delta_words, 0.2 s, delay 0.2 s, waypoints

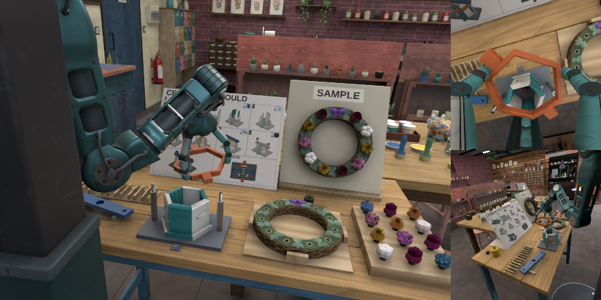R -53 340 781, 7 98 18, 56 11 -82, 126, tips 0 -74 153, 61 35 153, -60 35 153. Base. Camera 520, 1 37 93, 100 -4 0

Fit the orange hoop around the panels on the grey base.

R left 32 down 54 near 52 tipnear 9 cw 27 tipleft 6 close 14t500510501i487491501m514492501 B499500500
